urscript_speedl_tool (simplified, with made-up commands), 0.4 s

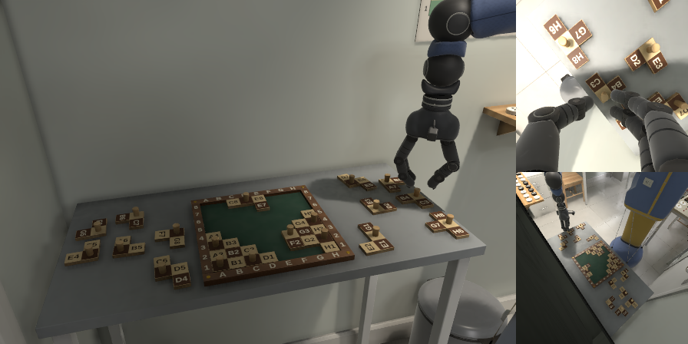R 385 457 849, -1 100 0, -90 -1 43, 27, tips 0 -25 176, 15 24 178, -15 24 178. Camera 514, -1 45 89, 100 2 0

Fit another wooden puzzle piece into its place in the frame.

speedl(in_tool([0.002, 0.003, 0.050, 0.00, 0.00, 0.00]), a=5)
rq_move(235)
set_thumb([0.000, 0.009, 0.000])
set_index([0.000, -0.011, 0.000])
set_middle([0.000, -0.010, 0.000])
